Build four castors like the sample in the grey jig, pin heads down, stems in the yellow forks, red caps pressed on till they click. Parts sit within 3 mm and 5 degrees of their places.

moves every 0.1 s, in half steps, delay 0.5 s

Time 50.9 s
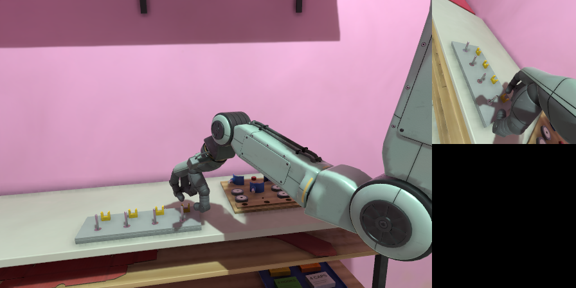C514 R487586430495600507434491575028t522524629i522589631m508552589r487548579e561550337

R600500576499524498500
R600500576499526498500
R602500574499526498500
R602500574499524498500
R600500576499524498500
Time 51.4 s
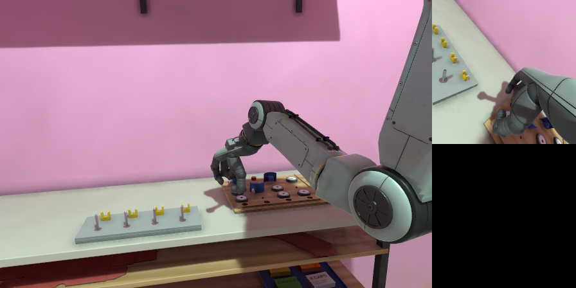C514 R514585451497600505449494586028t522524629i522589631m508552589r487548579e563549345

R600500576499522498500
R599502573499520498500
R591506569500518500500
R576510557500514500500
R553514541501508498500
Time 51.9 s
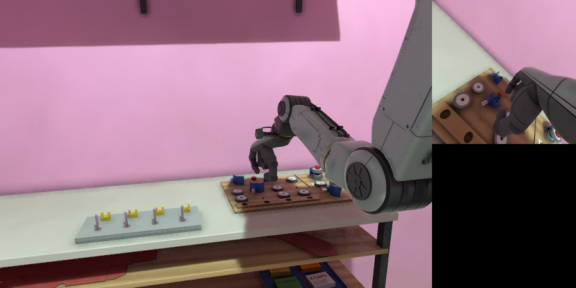C514 R543585472499600503470497595028t522524629i522589631m508552589r487548579e567545359

R529516522
R512514509
R501512502
hold
R498502499
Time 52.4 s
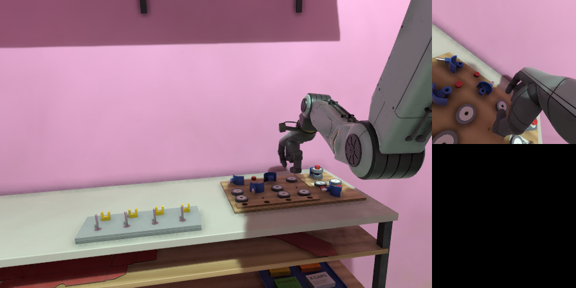C514 R564587488499600501484499599028t522524629i522589631m508552589r487548579e572539371

hold
hold
R500500500
hold
R500506500
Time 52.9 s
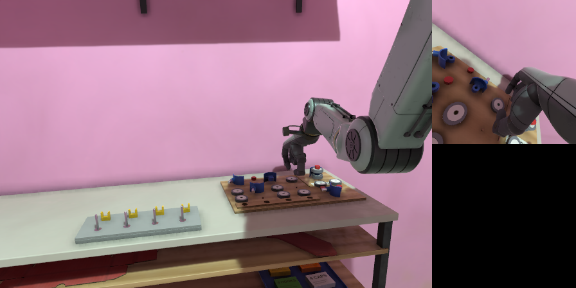C514 R567590490500600502484498599028t522524629i522589631m508552589r487548579e573538374

R500516500
R500526500
R500534500
R500530500
R500520500
R500510500
hold
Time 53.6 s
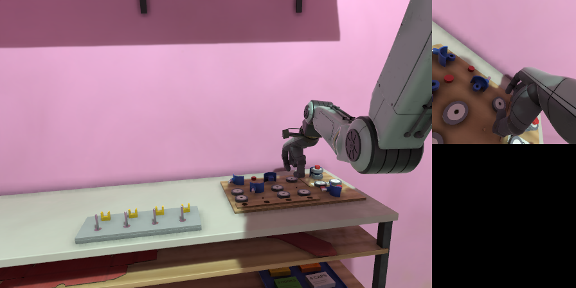C514 R567594490500600502484498599028t522524629i522589631m508552589r487548579e573538374

hold
hold
R500504500
hold
hold
